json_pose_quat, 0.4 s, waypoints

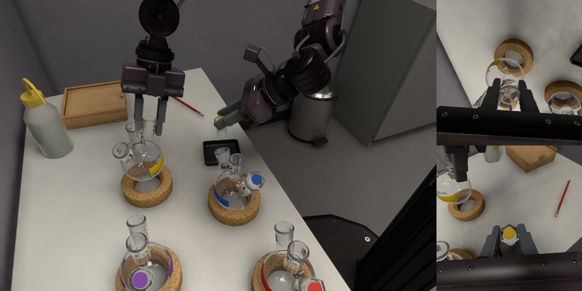R 432 100 117, 73 16 -66, 21 -98 1, 29. L 541 220 146, -1 42 -91, -75 -60 -27, 29. Camera 237 575 542, 28 -65 -70, -92 -40 1
{"right": {"position": [0.432, 0.100, 0.117], "rotation": [0.041, -0.906, -0.099, -0.409], "gripper": 0.029}, "left": {"position": [0.541, 0.220, 0.146], "rotation": [0.194, -0.889, 0.403, 0.093], "gripper": 0.029}}

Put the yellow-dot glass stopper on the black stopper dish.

{"right": {"position": [0.431, 0.099, 0.077], "rotation": [0.043, -0.907, -0.098, -0.407], "gripper": 0.000}, "left": {"position": [0.541, 0.223, 0.117], "rotation": [0.198, -0.884, 0.414, 0.090], "gripper": 0.000}}
